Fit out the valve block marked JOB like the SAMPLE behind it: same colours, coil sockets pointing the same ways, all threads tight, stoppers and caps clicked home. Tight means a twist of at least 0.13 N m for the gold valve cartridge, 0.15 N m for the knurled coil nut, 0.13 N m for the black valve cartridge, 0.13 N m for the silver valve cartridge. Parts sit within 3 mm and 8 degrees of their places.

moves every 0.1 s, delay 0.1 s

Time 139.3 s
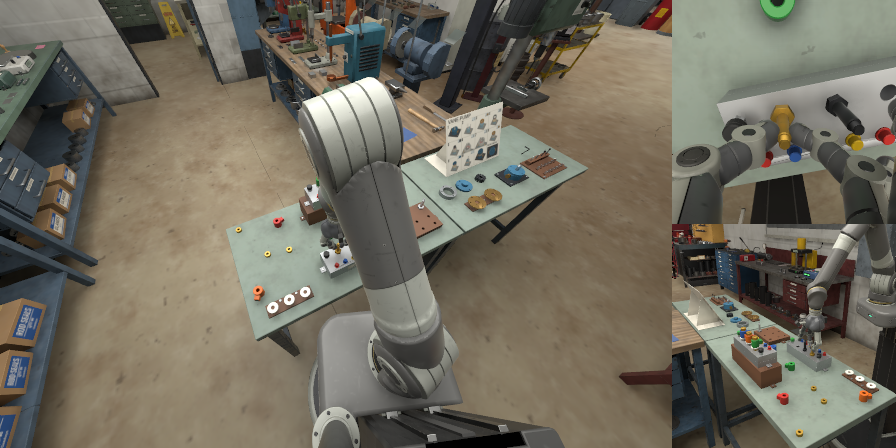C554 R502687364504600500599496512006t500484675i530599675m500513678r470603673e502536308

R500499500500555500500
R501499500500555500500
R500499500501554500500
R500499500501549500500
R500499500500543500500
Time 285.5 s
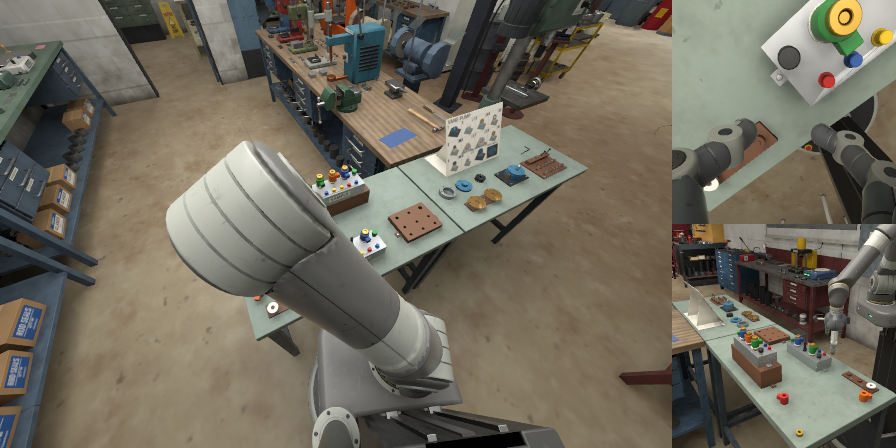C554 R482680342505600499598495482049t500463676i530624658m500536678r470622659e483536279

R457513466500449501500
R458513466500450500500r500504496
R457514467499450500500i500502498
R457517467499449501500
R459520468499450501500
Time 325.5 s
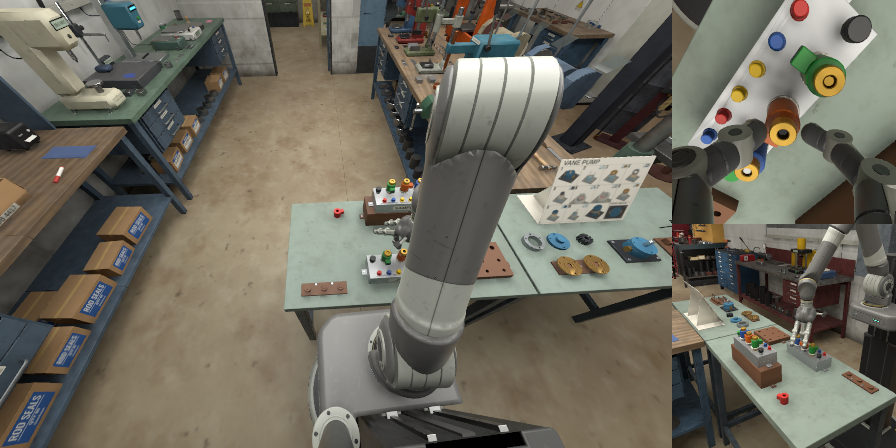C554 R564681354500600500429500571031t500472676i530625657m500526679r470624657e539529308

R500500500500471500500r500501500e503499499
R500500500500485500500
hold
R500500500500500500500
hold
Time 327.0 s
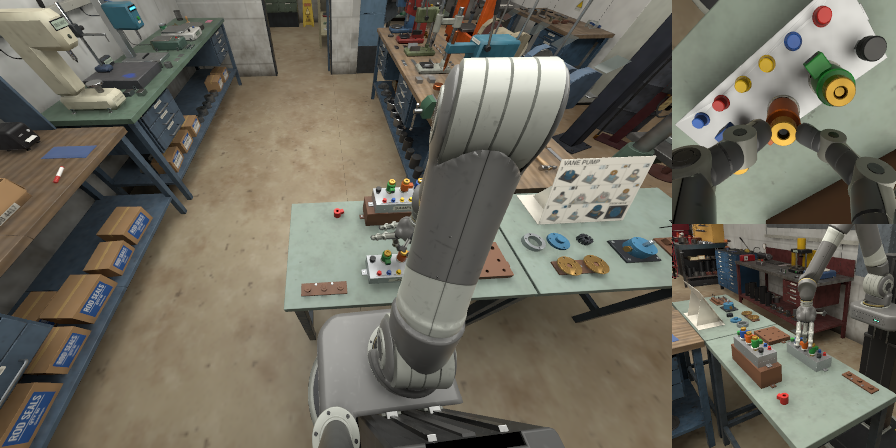C554 R564681355500600500428500569021t500477676i530619662m500520677r470619662e539529308

R500500500500554500500i500492506r500492505
R500499500500554500500i500492505r500492505
R500499500500554500500i500492505r500492505e480504506
R500500500500554500500i500494504r500492505
R499500500500554500500i500493504r500492505
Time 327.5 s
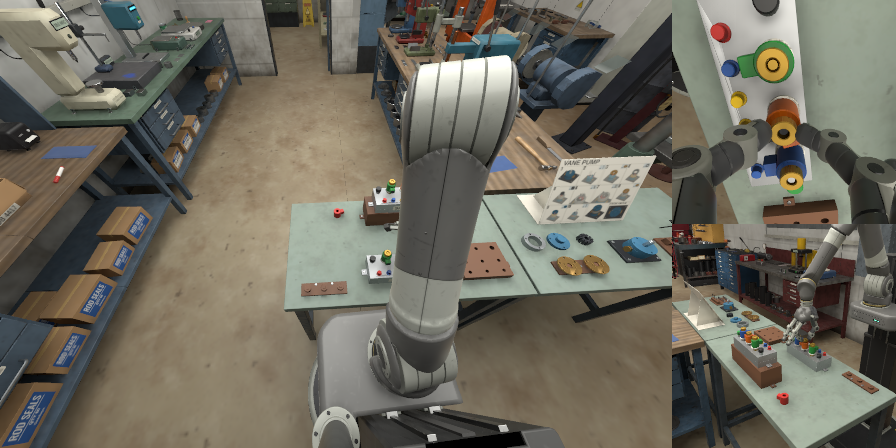C554 R564682355500600500524500597020t500477676i530606671m500520677r470607670e530531311

R500500499500554500500i500495502r500493504
R500500499500552500500
R499500500500542500500i500497501
R500499500500530500500i500495502
R500500500500516500500
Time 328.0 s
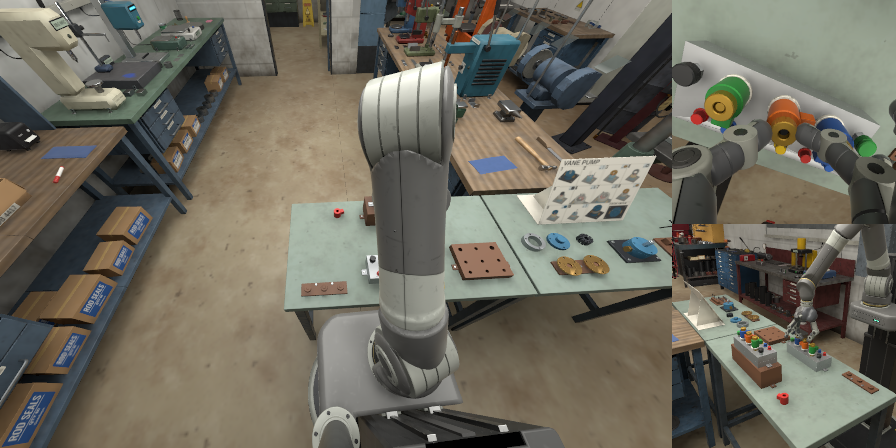C554 R564682354500600500594500535020t500477675i530599674m500520677r470598675e520534314

hold
R500499500500500500500
hold
Rt500509497m500486495
Rt500503499m500495499
R500500500500498500500t500499500m500501500
R500500500500495500500t500498500m500502500
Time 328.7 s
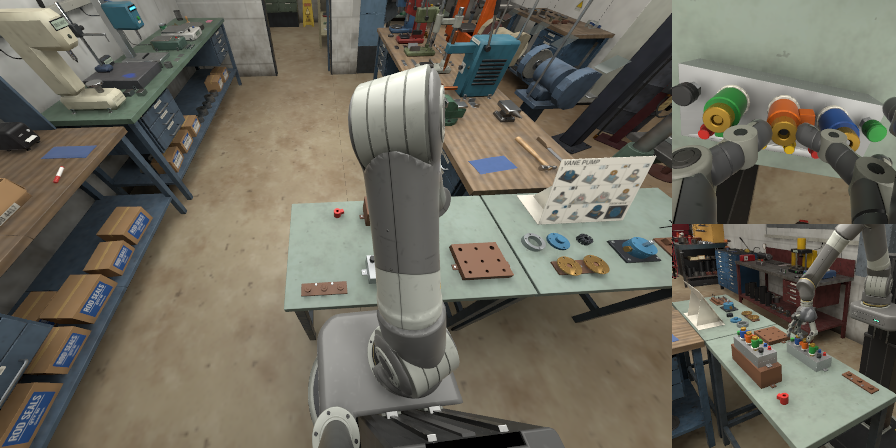C554 R564682355500600500598500521021t500477676i530595676m500521678r470598676e518534315

R500500500500491500500t500497500m500503500
R500500500500480500500t500497500
R500500499500468500500e511496496
R500500499500457500500i500514493m500501500r500513492
R500500500500450500500t500499500i500520489m500501500r500520488
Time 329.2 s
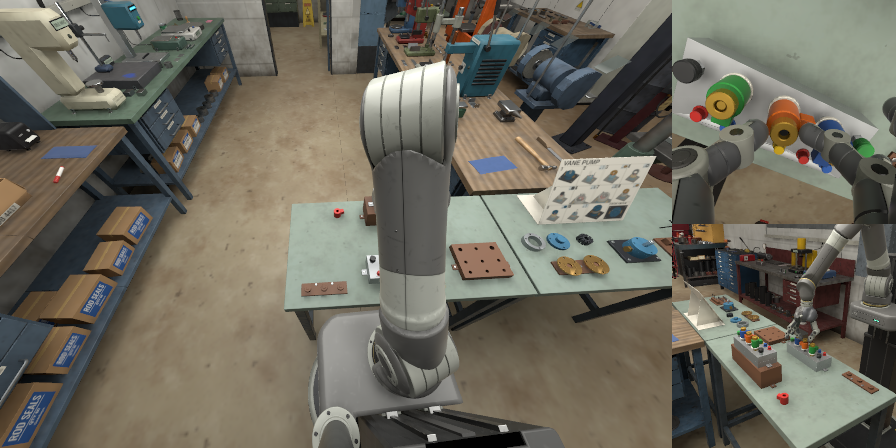C554 R564682354500600500586500551028t500473676i530595676m500524678r470598676e521533314

R500499500500448500500i500519488m500501500r500520487
R500499500500448500500i500515489m500501500r500513490
R500500500500448500500i500511492
R500500500500447500500i500507494r500505496
R501500500500447500500i500503497r500503497
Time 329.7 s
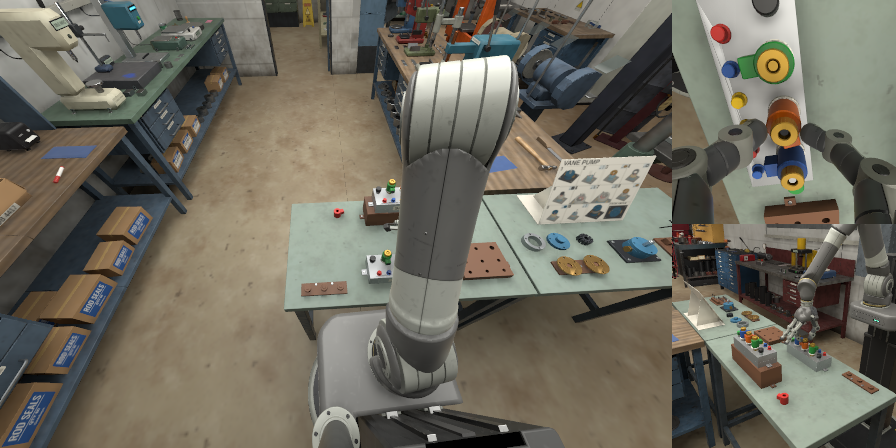C554 R564681355500600500504500600030t500472676i530621660m500526678r470618663e532530310

R500500500500448500500i500503498r500505496
R500500500500448500500i500503497r500505496e511499497
R500500500500450500500i500504497r500505496
R500500500500459500500r500504496
R501500500500470500500
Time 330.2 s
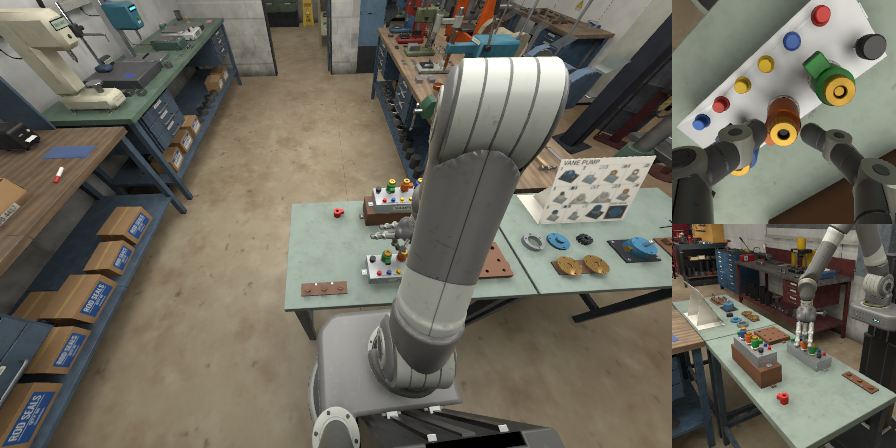C554 R564682354500600500417500556030t500472676i530624658m500526678r470623659e540529307

R500500500500484500500r500502498
Rr500504496
hold
hold
hold
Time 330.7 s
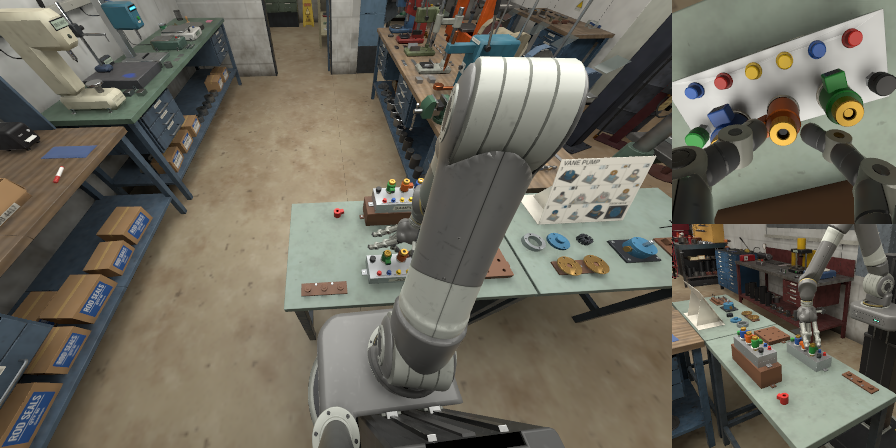C554 R564682355500600500405500530030t500472676i530624658m500526678r470622660e542529307

Rr500505496
hold
Rr500503498
hold
hold
Rt500505500m500495500
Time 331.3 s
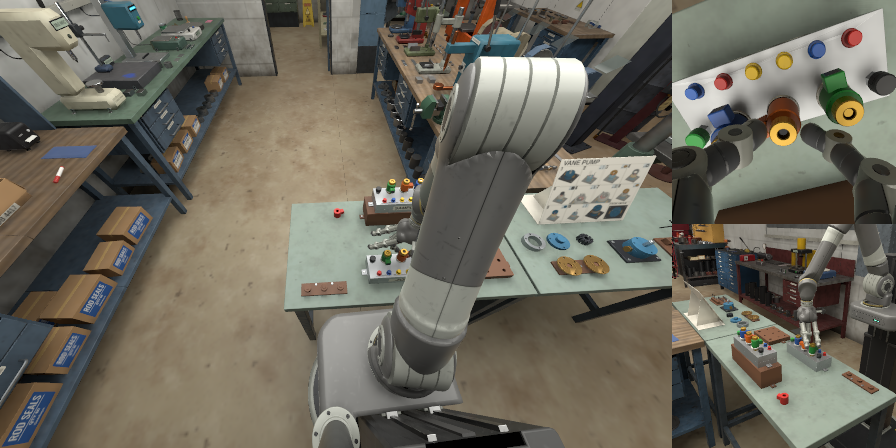C554 R564682354500600500405500531030t500472676i530624658m500526678r470626656e542529307

R500500500500501500500
R501500500500504500500t500505500m500495500
R500500500500508500500t500499500m500495500
R500500500500517500500t500503499m500495498r500500499
R500500500500528500500t500507497i500497502m500488495r500497502
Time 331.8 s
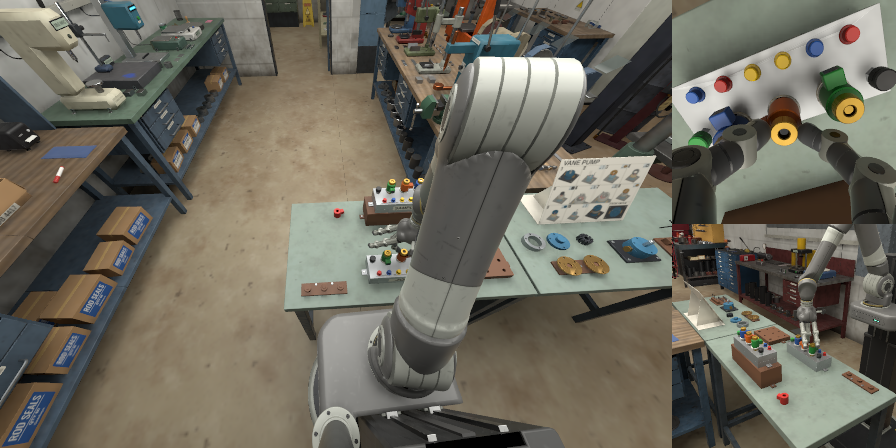C554 R564682355500600500407500537023t500475676i530624658m500522679r470624658e542529307

R500501500500541500500t500513496i500493506m500482493r500494505
R500500500500550500500t500512496i500491507m500482493r500493506
R500500500500553500500t500512496i500493505r500494504
R500500500500554500500i500495504r500495503e482503506
R500500500500554500500i500498501r500496503
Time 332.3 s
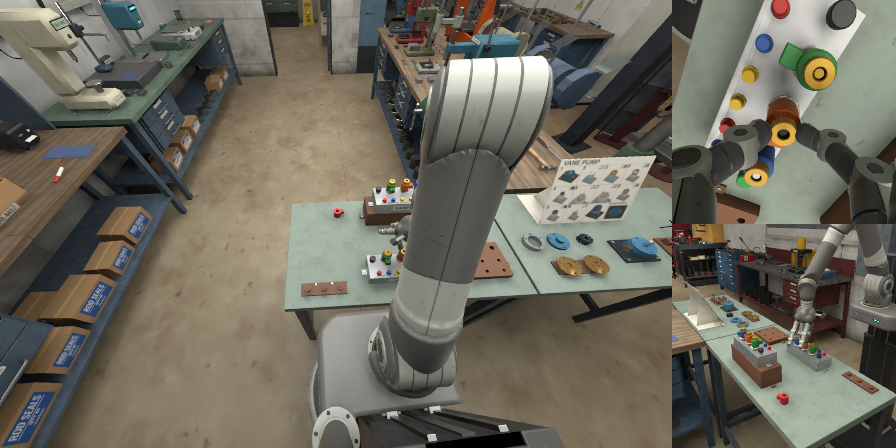C554 R564682355500600500462500592020t500477675i530611668m500520678r470613667e536529309

R500500500500554500500r500492505
R500500499500554500500i500499500r500493504
R500500500500554500500i500495503r500497502
R500500500500554500500i500493504r500497501e477507508
R500500500500552500500
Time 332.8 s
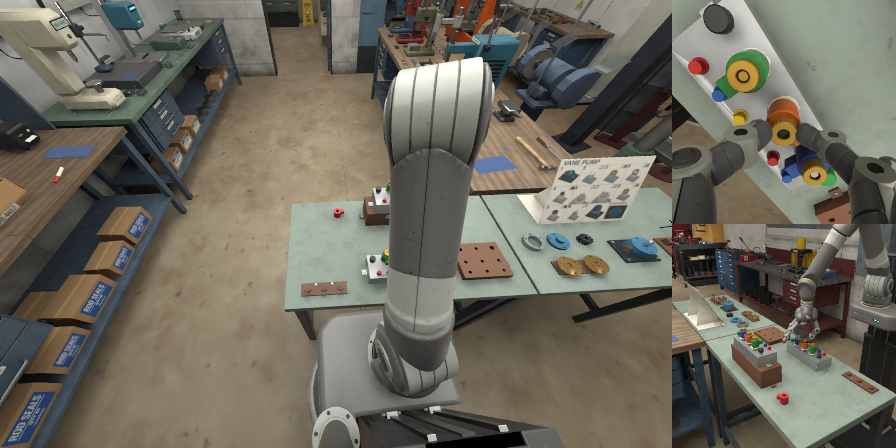C554 R564682355500600500561500579020t500477675i530607670m500520678r470604672e526532312

R500500500500542500500
R500500500500530500500i500496502r500496502
R500500500500516500500r500495503
hold
hold
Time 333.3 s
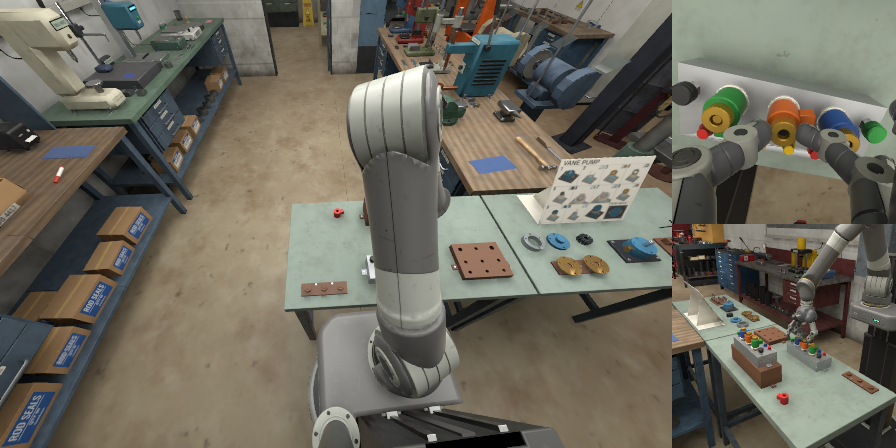C554 R564682355500600500598500521020t500477675i530599675m500520678r470599675e517535315

Rt500508497i500499500m500487495r500499500
R500500500500498500500t500503499m500495499r500501499
R500500500500495500500t500499500i500501500m500501500
R500500500500490500500t500498500m500502500
R500500500500479500500t500497500m500503500
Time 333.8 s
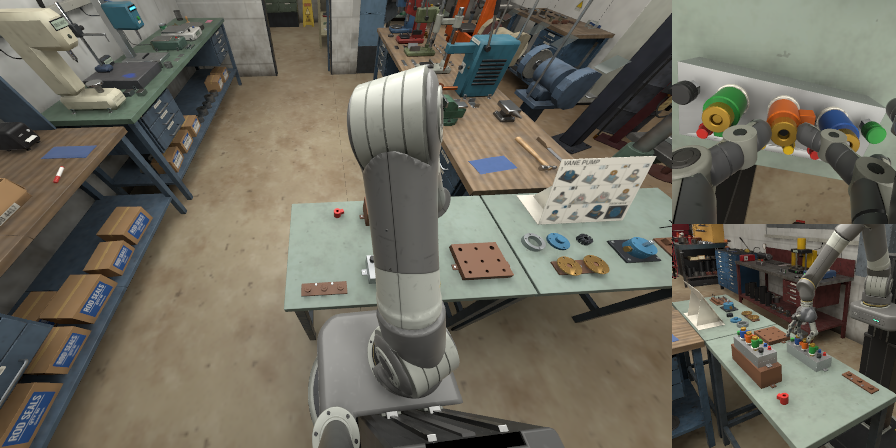C554 R564682355500600500597500525022t500476676i530598675m500521678r470597675e518535315

R500500500500468500500t500497500
R500500499500458500500
R500500499500450500500i500509494m500502500r500510495
R500499500500448500500i500517489r500517490
R500499500500448500500t500499500i500518488r500516490
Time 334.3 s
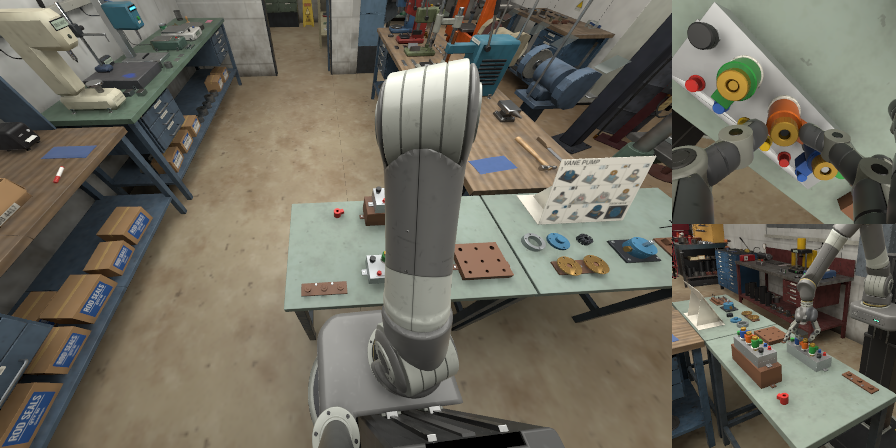C554 R564682354500600500560500580029t500473676i530601674m500524678r470600674e526532312

R500500500500447500500i500515489r500514490e514497496
R500500500500447500500i500509492r500511491
R500500500499448500500i500506495r500508493
R501500500499448500500i500504497r500505496
R500500500500448500500
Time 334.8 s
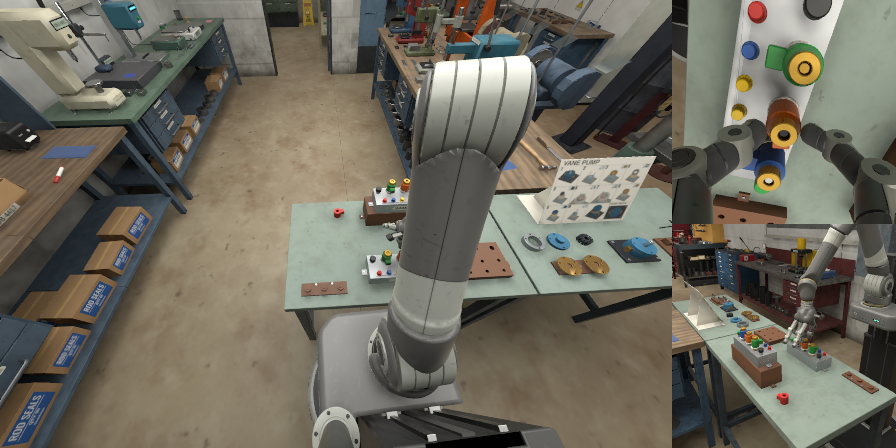C554 R564682354500600500463500593031t500472676i530623659m500526678r470621659e535530309

R500500500500449500500r500501499
R500500500500459500500
R500500500500471500500r500501499
R500500500500484500500i500502498r500504496
hold
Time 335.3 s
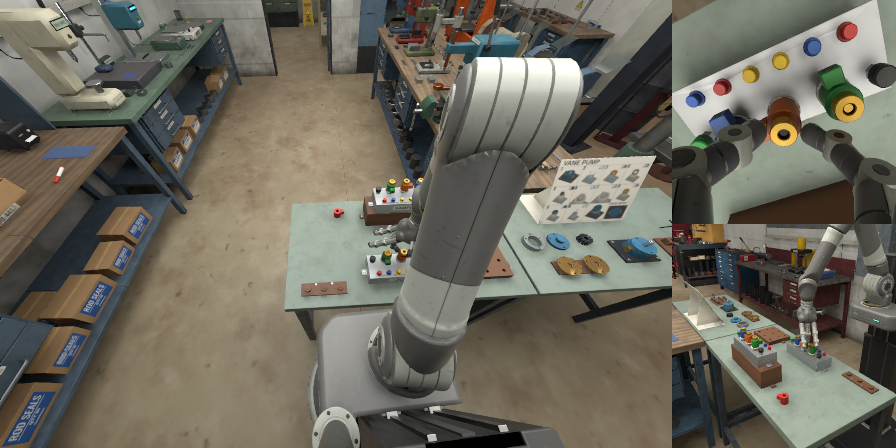C554 R564682354500600500406500534031t500472676i530623658m500526678r470621660e542529307

Rr500503497
Rr500504497
Rt500504500i500502498m500496500r500502498
Rt500505500m500495500r500502498
R500500500500502500500m500495500
